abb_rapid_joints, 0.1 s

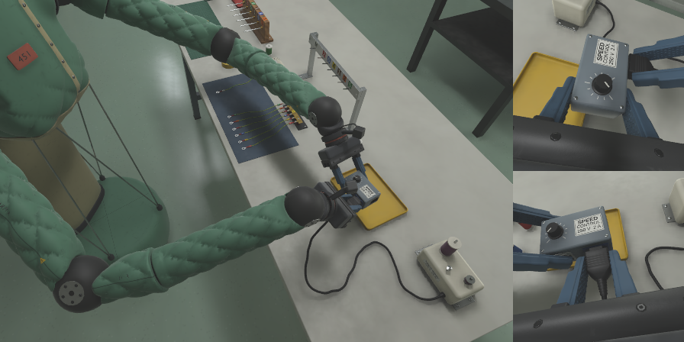R joints 54 28 -48 79 -117 50 -13, 1035 -102 129, 57 56 -60, 70 -72 0, 28. L joints 59 20 -57 75 -123 48 -2, 1037 -31 122, 57 -55 -62, -70 -71 -1, 56. Torso joints 691. Camera 911 -618 907, -15 57 -81, 97 25 0
T_ROB_R: MoveAbsJ [53.8,27.8,-47.7,78.7,-116.5,50.4,-12.6], vmax, fine, tool0;
T_ROB_R: g_MoveTo 28.1;
T_ROB_L: MoveAbsJ [59.0,20.1,-57.0,75.0,-123.5,48.2,-2.0], vmax, fine, tool0;
T_ROB_L: g_MoveTo 55.9;
Set_torso [690.6];

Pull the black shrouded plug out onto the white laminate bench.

T_ROB_R: MoveAbsJ [53.0,29.8,-47.5,81.1,-116.1,51.6,-11.8], vmax, fine, tool0;
T_ROB_R: g_MoveTo 0.1;
T_ROB_L: MoveAbsJ [59.0,20.1,-56.9,75.3,-127.7,48.3,2.2], vmax, fine, tool0;
T_ROB_L: g_MoveTo 45.7;
